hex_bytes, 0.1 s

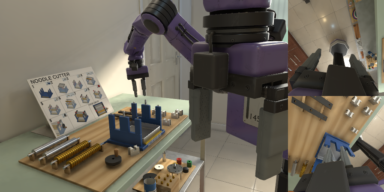R -30 275 1068, 9 100 -5, 99 -8 14, 28. L 99 138 268, 0 100 0, -47 0 89, 94. Base. Camera 456, -1 26 97, 100 4 0

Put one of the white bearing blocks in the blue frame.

86190E8517DD7DE6B7B30800800800800800800000800800800
